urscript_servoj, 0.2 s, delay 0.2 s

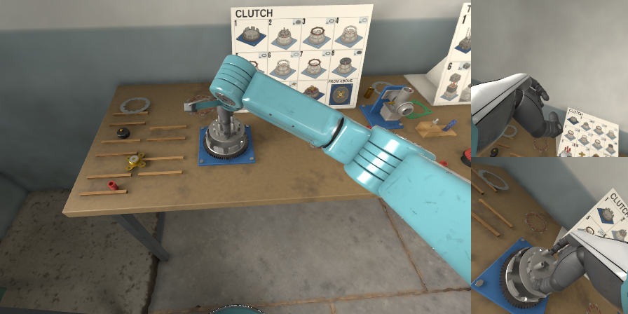R joints 72 8 -64 81 26 -87 60, 604 -10 880, -2 0 -100, 100 -1 -2, 41, tips 15 8 125, 16 83 125, 6 45 62. L joints 68 46 -18 140 46 -84 106, 492 158 1238, 51 -78 -37, -86 -45 -24, 18, tips 17 -24 106, 17 -69 107, 6 -44 74. Torso joints 253. Base. Camera 165 -5 1300, 61 -4 -79, -7 -100 0
servoj([1.2553, 0.1368, -1.1145, 1.4162, 0.4614, -1.5155, 1.0427]) # right
rq_move(146) # right
set_thumb([0.015, 0.008, 0.125]) # right
set_index([0.016, 0.083, 0.125]) # right
set_middle([0.006, 0.045, 0.062]) # right
servoj([1.1940, 0.7967, -0.3072, 2.4424, 0.8039, -1.4597, 1.8481]) # left
rq_move(208) # left
set_thumb([0.017, -0.024, 0.106]) # left
set_index([0.017, -0.069, 0.107]) # left
set_middle([0.006, -0.044, 0.074]) # left
set_torso([0.253])
set_base([0.000, 0.000, 0.0000])

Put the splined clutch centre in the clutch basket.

servoj([1.2533, 0.1312, -1.1156, 1.4112, 0.4542, -1.5121, 1.0489]) # right
rq_move(187) # right
set_thumb([0.016, 0.028, 0.123]) # right
set_index([0.017, 0.062, 0.123]) # right
servoj([1.1927, 0.7973, -0.3062, 2.4428, 0.8043, -1.4588, 1.8480]) # left
rq_move(206) # left
set_thumb([0.017, -0.023, 0.106]) # left
set_index([0.017, -0.070, 0.107]) # left
set_middle([0.006, -0.044, 0.075]) # left
